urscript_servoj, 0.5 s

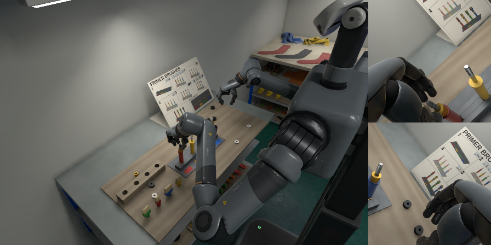R joints 0 41 -9 135 35 -81 16, 485 -233 175, 1 0 -100, 94 34 1, 31, tips 16 23 123, 26 70 125, 6 70 125, -13 40 67. L joints 19 53 -37 130 29 -74 46, 516 146 158, 0 -1 -100, -97 26 0, 26, tips 17 -26 123, 25 -67 124, 6 -69 124, -13 -41 62. Torso joints 750. Camera 38 711 875, 48 -61 -63, -81 -58 -6
servoj([-0.0079, 0.7197, -0.1640, 2.3575, 0.6146, -1.4142, 0.2850]) # right
rq_move(174) # right
set_thumb([0.016, 0.023, 0.123]) # right
set_index([0.026, 0.070, 0.125]) # right
set_middle([0.006, 0.070, 0.125]) # right
set_ring([-0.013, 0.040, 0.067]) # right
servoj([0.3376, 0.9229, -0.6440, 2.2607, 0.5108, -1.2962, 0.7990]) # left
rq_move(186) # left
set_thumb([0.017, -0.026, 0.123]) # left
set_index([0.025, -0.067, 0.124]) # left
set_middle([0.006, -0.069, 0.124]) # left
set_ring([-0.013, -0.041, 0.062]) # left
set_torso([0.750])

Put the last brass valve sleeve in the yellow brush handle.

servoj([-0.0089, 0.7198, -0.1627, 2.3577, 0.6154, -1.4137, 0.2842]) # right
rq_move(173) # right
set_thumb([0.017, 0.022, 0.123]) # right
set_index([0.026, 0.071, 0.125]) # right
servoj([0.3374, 0.8946, -0.6032, 2.1735, 0.4221, -1.3945, 0.9786]) # left
rq_move(153) # left
set_thumb([0.017, -0.019, 0.123]) # left
set_index([0.026, -0.075, 0.124]) # left
set_middle([0.006, -0.075, 0.124]) # left
set_ring([-0.013, -0.041, 0.066]) # left
